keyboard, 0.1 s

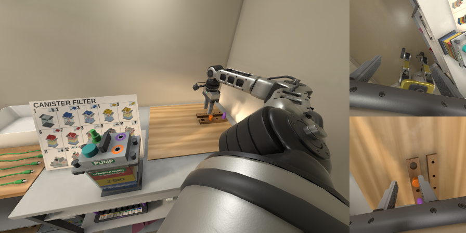R 191 382 560, 0 100 -1, -17 1 99, 44. L -365 88 -42, 0 100 0, 59 0 81, 110. Base. Head -54 38. Camera 506, 0 61 79, 100 0 0

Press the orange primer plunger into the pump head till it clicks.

R> d13 f11 w8
